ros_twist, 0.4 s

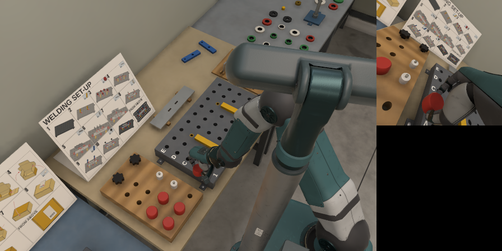R 223 438 938, 0 0 -100, 39 92 0, 20, tips 15 22 124, 17 70 125, 6 43 66. Base. Camera -366 183 2050, 53 27 -80, 45 -89 0

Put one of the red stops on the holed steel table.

twist: {linear: {x: 0.242, y: 0.015, z: 0.001}, angular: {x: 0.02, y: -0.02, z: -0.41}}
gripper: {position: 0.005}
thumb: {thumb_x: 0.000, thumb_y: 0.000, thumb_z: 0.000}
index: {index_x: 0.000, index_y: 0.000, index_z: 0.000}
middle: {middle_x: -0.001, middle_y: 0.003, middle_z: -0.004}
cmd_vel: {linear: {x: 0.000, y: 0.000}, angular: {z: 0.000}}
